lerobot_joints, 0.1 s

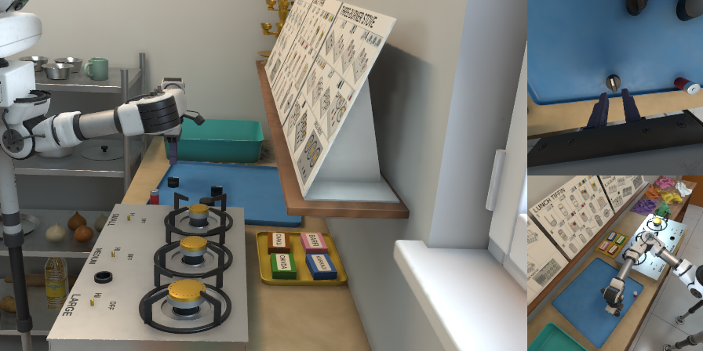R joints 17 104 -87 113 -76 88 -85, 581 293 96, 1 -1 -100, 2 -100 1, 24. Torso joints 581. Base. Camera 767 -1458 667, 5 94 -33, 100 -4 5
{"j1.pos": 16.8, "j2.pos": 103.8, "j3.pos": -87.2, "j4.pos": 112.9, "j5.pos": -76.5, "j6.pos": 87.6, "j7.pos": -85.1, "grip.pos": 22, "t1.pos": 581.0, "forward.pos": 0.0, "left.pos": 0.0, "turn_left.pos": 0.0}

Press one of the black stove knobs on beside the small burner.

{"j1.pos": 16.3, "j2.pos": 102.0, "j3.pos": -89.9, "j4.pos": 113.6, "j5.pos": -79.2, "j6.pos": 85.5, "j7.pos": -84.7, "grip.pos": 22, "t1.pos": 581.1, "forward.pos": 0.0, "left.pos": 0.0, "turn_left.pos": 0.0}
